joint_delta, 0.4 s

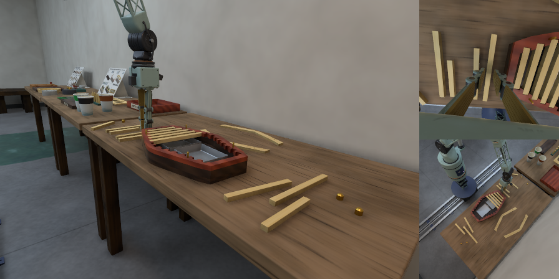R joints -16 47 108 0 25 19, 745 199 58, 0 0 -100, -6 -100 0, 28. Torso joints 144. Camera 273 -741 307, 64 71 -29, 75 -66 4

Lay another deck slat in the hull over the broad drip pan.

R500515500501486499500
